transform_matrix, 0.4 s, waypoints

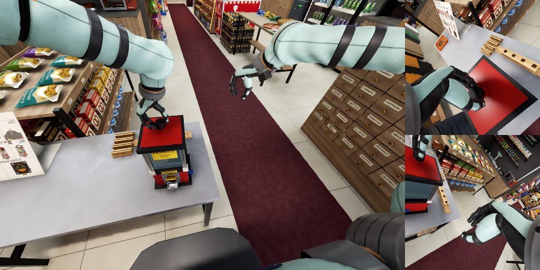R 508 -233 383, 0 0 -100, 87 49 0, 22, tips 13 22 104, 18 57 105, 4 57 105. L 479 43 330, -2 -35 -94, -7 -93 35, 31, tips 12 -15 105, 18 -59 106, 3 -58 106. Base. Head -12 45. Camera 107 -19 672, 64 -15 -75, -21 -98 1
right matrix: -0.493 0.870 -0.005 0.508 0.870 0.493 0.000 -0.233 0.003 -0.004 -1.000 0.383; gripper: 0.022; thumb: 0.013 0.022 0.104; index: 0.018 0.057 0.105; middle: 0.004 0.057 0.105
left matrix: 0.997 -0.073 -0.024 0.479 -0.077 -0.934 -0.349 0.043 0.003 0.350 -0.937 0.330; gripper: 0.031; thumb: 0.012 -0.015 0.105; index: 0.018 -0.059 0.106; middle: 0.003 -0.058 0.106
base: 0.000 0.000 0.000
head: -0.208 0.787

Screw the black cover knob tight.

right matrix: -0.493 0.870 -0.005 0.508 0.870 0.493 -0.001 -0.234 0.002 -0.004 -1.000 0.383; gripper: 0.023
left matrix: 0.982 -0.177 -0.066 0.478 -0.189 -0.917 -0.351 0.042 0.001 0.358 -0.934 0.330; gripper: 0.013; thumb: 0.014 -0.032 0.101; index: 0.017 -0.052 0.103; middle: 0.004 -0.055 0.104
head: -0.206 0.787
